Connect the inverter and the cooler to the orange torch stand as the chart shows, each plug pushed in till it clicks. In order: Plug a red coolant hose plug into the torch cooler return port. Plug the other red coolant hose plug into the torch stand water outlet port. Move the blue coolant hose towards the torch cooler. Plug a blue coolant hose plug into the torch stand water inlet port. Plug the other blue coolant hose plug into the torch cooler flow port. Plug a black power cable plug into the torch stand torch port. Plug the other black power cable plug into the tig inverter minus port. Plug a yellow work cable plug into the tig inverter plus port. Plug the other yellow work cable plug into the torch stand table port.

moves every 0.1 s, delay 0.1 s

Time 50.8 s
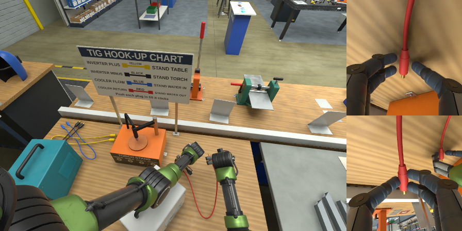C548 R552709355474588539407488464008t500486645i512512646m488511646e554662240 L508742361492596528417509445023t500520645i512480646m488481647e481643296

L500501499
hold
Lt500496500i500503500m500504500
Li500504500m500505500
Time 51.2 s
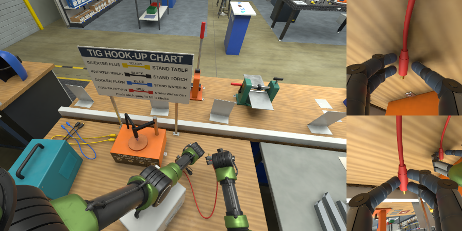C548 R552709355474588539407488464008t500486645i512512646m488511646e554662240 L508742361491595529418509444022t500520645i512481646m488481647e482642297

Lt500495500m500505500
Lt500496500i500504500m500505500
Lt500496500i500504500m500505500
Lt500498500i500504500m500505500
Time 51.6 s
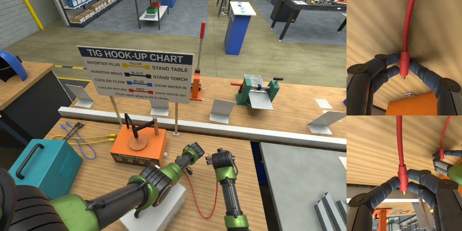C548 R552709355474588539407488464008t500486645i512512646m488511646e554662240 L508742361491595529418509444013t500516645i512484646m488486647e482642297

Lt500494498i500504499m500505498
Lt500481491i500514494m500515493
Lt500470482i500523489m500524487
Lt500468479i500526486m500526485
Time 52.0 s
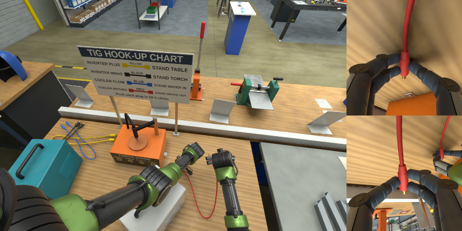C548 R552709355474588539407488464008t500486645i512512646m488511646e554662240 L508742361492595529418510444009t500514645i512486646m488488647e481642297

Li500526487m500527486
Lt500470482
Lm500527485
Lt500471483
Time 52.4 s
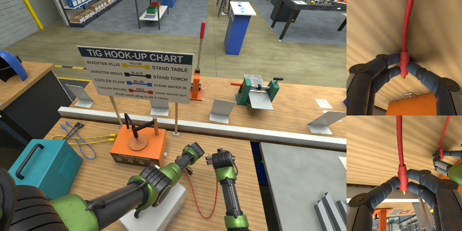C548 R552709355474588539407488464008t500486645i512512646m488511646e554662240 L508742361492595529418510444007t500512643i512486646m488488646e481642296

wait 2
L498496499
L499491499
R501496499 L499481502500502500500t500473485i500525487m500526486
R503492498499500499500 L499471506499504500500t500478489i500521490m500522489
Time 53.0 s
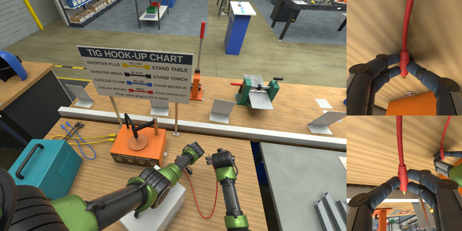C548 R552709355474588539407488464008t500486645i512512646m488511646e554662240 L508741361492595529418510444007t500512643i512486646m488488646e480643295

R507485497498501498500 L498461512499507499500t500480491i500519491m500520490
R511477497498502497500 L498452519499511498500
R516469496497503496500 L495445524500516496500t500476488i500522490m500522489
R519462495496504495500 L491439525501520495500t500473485i500524488m500525487
